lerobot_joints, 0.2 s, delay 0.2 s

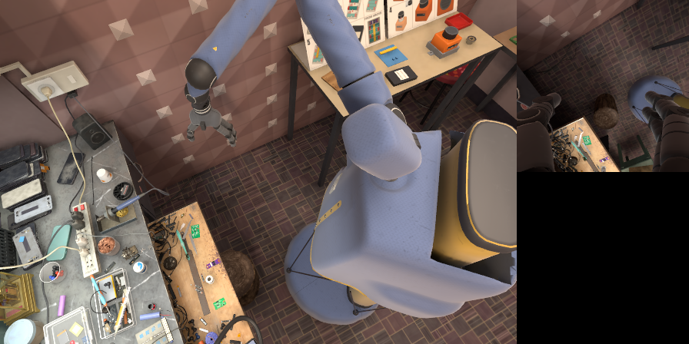R joints 131 35 -122 122 -67 24 -21, 642 -161 878, 1 0 -100, -97 -23 -1, 144, tips 0 -85 177, 15 82 179, -15 83 179. Torso joints 459. Base. Camera 205 394 1849, 20 -42 -88, -95 -32 -6
{"j1.pos": 131.0, "j2.pos": 34.7, "j3.pos": -121.8, "j4.pos": 121.7, "j5.pos": -67.1, "j6.pos": 24.1, "j7.pos": -20.6, "grip.pos": 95, "thumb_x.pos": 0.0, "thumb_y.pos": -84.6, "thumb_z.pos": 177.5, "index_x.pos": 15.2, "index_y.pos": 82.2, "index_z.pos": 178.5, "middle_x.pos": -15.2, "middle_y.pos": 82.5, "middle_z.pos": 178.9, "t1.pos": 459.2, "forward.pos": 0.0, "left.pos": 0.0, "turn_left.pos": 0.0}

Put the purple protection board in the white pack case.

{"j1.pos": 128.5, "j2.pos": 25.4, "j3.pos": -115.3, "j4.pos": 122.8, "j5.pos": -65.2, "j6.pos": 24.4, "j7.pos": 2.0, "grip.pos": 77, "thumb_x.pos": 0.0, "thumb_y.pos": -72.3, "thumb_z.pos": 177.0, "index_x.pos": 15.2, "index_y.pos": 63.8, "index_z.pos": 178.2, "middle_x.pos": -15.2, "middle_y.pos": 65.6, "middle_z.pos": 178.6, "t1.pos": 459.0, "forward.pos": 0.1, "left.pos": 0.1, "turn_left.pos": 0.0}
